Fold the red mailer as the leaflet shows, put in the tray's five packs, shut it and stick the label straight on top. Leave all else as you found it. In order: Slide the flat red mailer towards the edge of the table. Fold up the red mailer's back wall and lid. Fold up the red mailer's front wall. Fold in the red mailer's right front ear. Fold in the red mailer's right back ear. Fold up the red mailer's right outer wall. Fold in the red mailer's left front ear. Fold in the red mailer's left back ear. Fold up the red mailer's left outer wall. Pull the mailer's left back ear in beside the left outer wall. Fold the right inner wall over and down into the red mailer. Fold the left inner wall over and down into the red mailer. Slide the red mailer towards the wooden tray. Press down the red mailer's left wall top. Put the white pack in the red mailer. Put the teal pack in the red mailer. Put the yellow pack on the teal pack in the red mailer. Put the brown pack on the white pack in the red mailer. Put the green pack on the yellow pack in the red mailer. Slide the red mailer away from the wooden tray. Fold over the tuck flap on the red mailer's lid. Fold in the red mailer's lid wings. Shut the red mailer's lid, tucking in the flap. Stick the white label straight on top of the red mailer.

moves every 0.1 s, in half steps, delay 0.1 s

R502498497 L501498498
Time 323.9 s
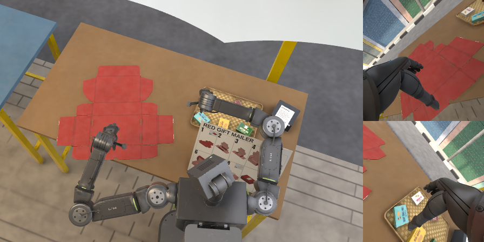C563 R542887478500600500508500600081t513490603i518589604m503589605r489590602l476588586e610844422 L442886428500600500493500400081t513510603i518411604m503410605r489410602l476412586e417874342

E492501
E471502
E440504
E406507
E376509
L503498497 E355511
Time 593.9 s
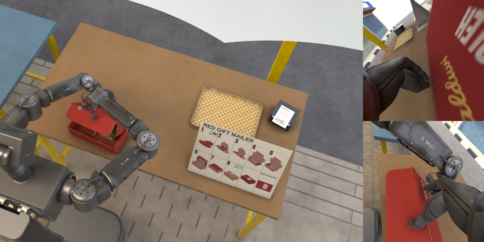C563 R412883461488595472462521590081t513494603i517588605m503587605r489588602l477587586e481839400 L425920488498599487401500511002t513468604i518454606m504453605r490453602l477451592e352855450

hold
hold
hold
R500506487509508501500t499502501i500499501l500499501
R501510477516516505500t499505502i500498501m500499500r500498500
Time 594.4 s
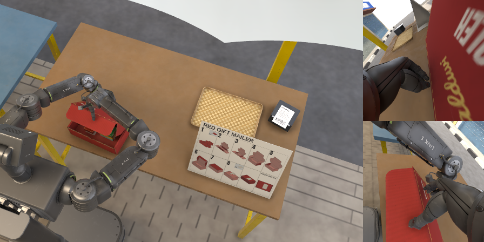C563 R412883461488595473463521590081t513494603i517588605m503587605r489588602l477587586e481839400 L425920488498599486401500511002t513468604i518454606m504453605r490453602l477451592e351855450

R502516466521522508500t499504501r500499500
R501516464524520509500t499503501i500498500m500498500r500498500l500498501
R499520471530514509500m500498500
R497522478535508510500t499501501m500498500r500497500
R495526485539502511500t500502500i500499500m500499500r500497500l500498501
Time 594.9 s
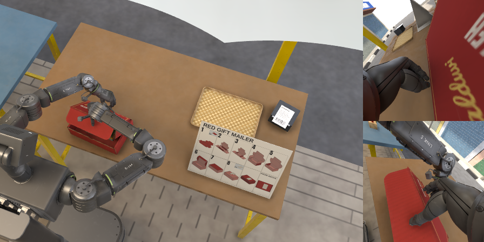C563 R412886456481598492474503597075t513497605i517584605m503585605r489585602l477584588e487843392 L425920488498599486401500511002t513468604i518454606m504453605r490453602l477451592e352855450

R498526488542500512500t500511501i500495501m500498500r500495500l500496502
R499526490542500512500t500525500i500488502m500494500
R499526492542500512500t500530499i500486502m500493500r500497500
R498524492539500511500t501537493i500482500m500490500r500497500l500498501 L497498499
R498522494535500510500t500526493r500497500l500497501
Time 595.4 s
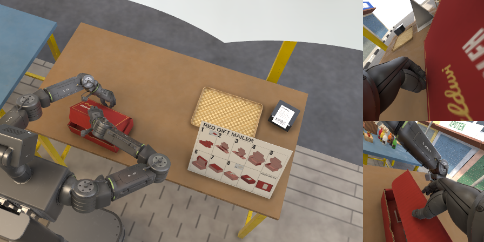C563 R412891455473594520476473593048t515516606i517575607m503578605r489580602l477580590e491854381 L425920488498599486401500511002t512468604i518454606m504453605r490453602l477451592e352855450

R498520494530500507500t499519493i500481497m500486499r500496500l500496501
R500520494528500508500t498508497i500487498m500492499r500496500l500496501 Lt501501500
R499526492528500508500t498500500i500497500m500501500r500500501l500501500
R496532487530500509500t499500502i500501501m500506501r500501500l500501500
R495538485530500507500t499499502i500502501m500506501l500502500
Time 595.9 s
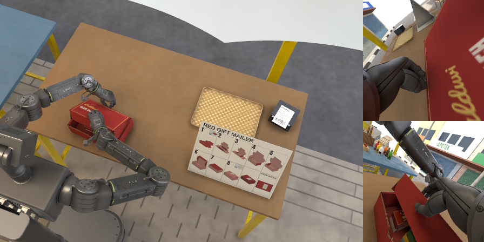C563 R411895454467586540478452585030t519527603i517570606m503569605r489576603l477578591e490865371 L425920488498599486401500511002t512468604i518454606m504453605r490453602l477451592e352855450

R493540483527500506500t498499500i500502500m500504500r500502499l500502499
R493538485522500503500t497498500i500502500m500504500r500503500l500502499e473552450 Lt502501501
R493536485518500503500t496498500r500503500l500503499e474544458
R494532487t496493500i500503501m500506500r500505500l500505498
R494528489t495493500i500503501m500503500r500503500l499505498
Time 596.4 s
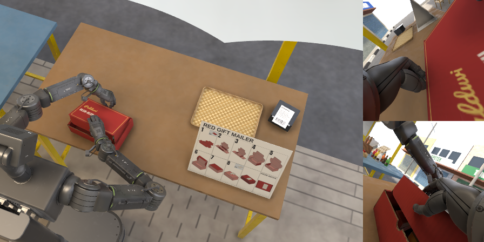C563 R410902451464576554480437575039t520524604i517575607m503575605r489580602l477579590e485877359 L425920488498599486401500511002t512468605i518454606m504453605r490453602l477451592e352855450

Rt495494500i500504500m500501500r500501500l499501499 Lt502500500
Rt495496500m500497500r500497500l500499501
Rt495498500m500496500r500496500l500498501
Rt495499500i500499500r500496500l500497501
Rt495500500i500498500m500496499r500496500l500496502
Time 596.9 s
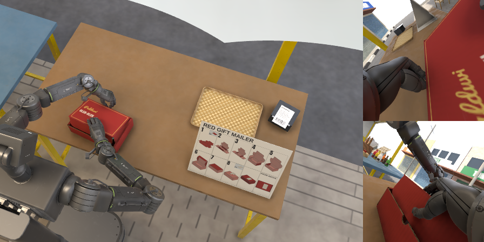C563 R409905450463575555480436575050t518516604i517581607m503577605r489579602l477580590e483880356 L425920488498599486401500511002t512468605i518454606m504453605r490453602l477451592e352855450

R499502498t495501500r500496500l500496502
R501506497t495502501i500498501m500496500l500497501
R500508500t494499500i501500500r500499500 Lt502501500
R499506503488502495500t492491500i501504499
R497502505476504491500t490486499i501507498m501497500l500501500
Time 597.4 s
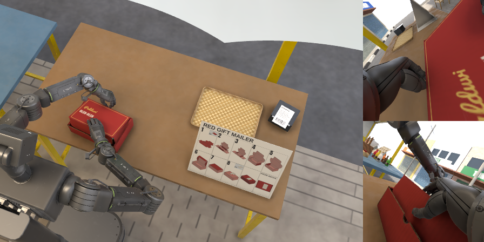C563 R409906450463575555480436575050t517515605i518580607m503575605r489575602l477575591e483880356 L425920488498599486401500511002t513468605i518454606m504453605r490453602l477451592e352855450

R496498506466504486500t491486499i500506499 Lt502501500
R496498506463504482500t492490498i500502499m500499500r500501500l500501500
R493496504460502481500t499498500i499494500
R492494502461502483500t503502500i500491500m500499500
R490494503461502483500t504511501i499500500m500497500
